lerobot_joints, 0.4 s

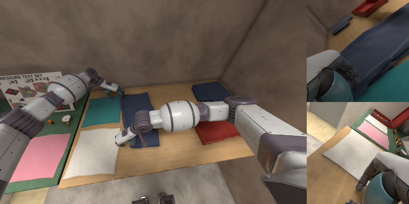R joints 73 32 -94 122 53 -51 3, 384 122 37, 0 -1 -100, 0 100 -1, 16, tips 21 32 153, 23 84 155, 9 54 93. L joints 75 37 -66 61 107 -71 -81, 782 228 44, 0 -6 -100, 2 100 -6, 51, tips 22 -22 153, 30 -93 155, 6 -93 155. Torso joints 526. Base. Camera 156 -9 696, 64 -7 -77, -12 -99 0
{"right_j1.pos": 72.8, "right_j2.pos": 31.7, "right_j3.pos": -94.0, "right_j4.pos": 121.9, "right_j5.pos": 53.1, "right_j6.pos": -50.8, "right_j7.pos": 2.8, "right_grip.pos": 13, "right_thumb_x.pos": 21.4, "right_thumb_y.pos": 32.5, "right_thumb_z.pos": 153.3, "right_index_x.pos": 22.9, "right_index_y.pos": 83.8, "right_index_z.pos": 154.8, "right_middle_x.pos": 8.8, "right_middle_y.pos": 54.1, "right_middle_z.pos": 93.0, "left_j1.pos": 74.5, "left_j2.pos": 37.4, "left_j3.pos": -66.2, "left_j4.pos": 61.0, "left_j5.pos": 107.2, "left_j6.pos": -70.7, "left_j7.pos": -81.3, "left_grip.pos": 42, "left_thumb_x.pos": 21.8, "left_thumb_y.pos": -22.4, "left_thumb_z.pos": 153.2, "left_index_x.pos": 29.9, "left_index_y.pos": -93.3, "left_index_z.pos": 155.0, "left_middle_x.pos": 5.8, "left_middle_y.pos": -93.4, "left_middle_z.pos": 154.5, "t1.pos": 526.0, "forward.pos": 0.0, "left.pos": 0.0, "turn_left.pos": 0.0}

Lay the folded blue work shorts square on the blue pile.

{"right_j1.pos": 72.8, "right_j2.pos": 31.0, "right_j3.pos": -93.9, "right_j4.pos": 121.6, "right_j5.pos": 52.9, "right_j6.pos": -51.1, "right_j7.pos": 3.2, "right_grip.pos": 13, "right_thumb_x.pos": 21.3, "right_thumb_y.pos": 32.0, "right_thumb_z.pos": 153.3, "right_index_x.pos": 22.8, "right_index_y.pos": 83.6, "right_index_z.pos": 154.8, "right_middle_x.pos": 8.5, "right_middle_y.pos": 54.0, "right_middle_z.pos": 92.5, "left_j1.pos": 74.6, "left_j2.pos": 38.0, "left_j3.pos": -66.1, "left_j4.pos": 61.0, "left_j5.pos": 106.7, "left_j6.pos": -71.2, "left_j7.pos": -81.5, "left_grip.pos": 43, "left_thumb_x.pos": 22.0, "left_thumb_y.pos": -22.4, "left_thumb_z.pos": 153.3, "left_index_x.pos": 29.7, "left_index_y.pos": -93.6, "left_index_z.pos": 154.6, "left_middle_x.pos": 5.8, "left_middle_y.pos": -93.4, "left_middle_z.pos": 154.5, "t1.pos": 526.0, "forward.pos": 0.1, "left.pos": 0.0, "turn_left.pos": 0.0}
